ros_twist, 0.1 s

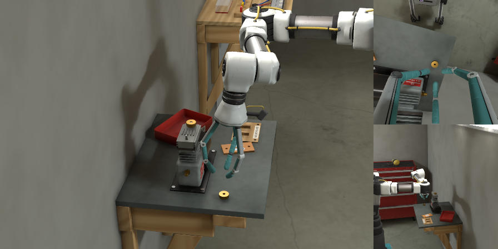R 543 74 892, 14 8 -99, 43 89 13, 37, tips 0 -25 199, 22 12 199, -22 12 199. Base. Camera 567 1456 1832, 4 -87 -50, -100 -3 -4

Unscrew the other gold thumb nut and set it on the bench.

twist: {linear: {x: 0.016, y: -0.030, z: 0.132}, angular: {x: 0.59, y: -0.10, z: -1.65}}
gripper: {position: 0.037}
thumb: {thumb_x: 0.000, thumb_y: 0.000, thumb_z: 0.000}
index: {index_x: 0.000, index_y: 0.000, index_z: 0.000}
middle: {middle_x: 0.000, middle_y: 0.000, middle_z: 0.000}
cmd_vel: {linear: {x: 0.000, y: 0.000}, angular: {z: 0.00}}
